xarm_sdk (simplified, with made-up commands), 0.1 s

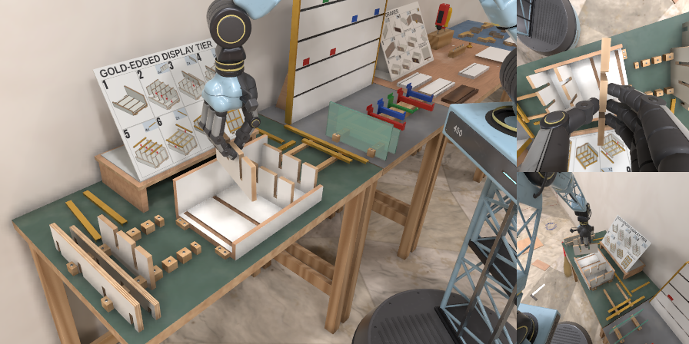R 697 -116 247, -3 -4 -100, 94 33 -4, 6, tips 0 -16 176, 30 13 178, 0 14 178, -30 14 178. Base. Camera 794 798 768, -15 -82 -55, -99 15 3
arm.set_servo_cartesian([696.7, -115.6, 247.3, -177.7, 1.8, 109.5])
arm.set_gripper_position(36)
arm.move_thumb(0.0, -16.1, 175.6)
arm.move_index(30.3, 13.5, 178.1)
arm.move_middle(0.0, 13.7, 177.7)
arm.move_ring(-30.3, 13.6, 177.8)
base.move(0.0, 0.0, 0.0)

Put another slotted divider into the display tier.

arm.set_servo_cartesian([685.3, -136.9, 212.2, -177.0, 1.0, 125.0])
arm.set_gripper_position(0)
arm.move_thumb(0.0, 2.4, 167.2)
arm.move_index(30.3, 2.7, 173.5)
arm.move_middle(0.0, 5.2, 174.4)
arm.move_ring(-30.3, 3.7, 174.0)
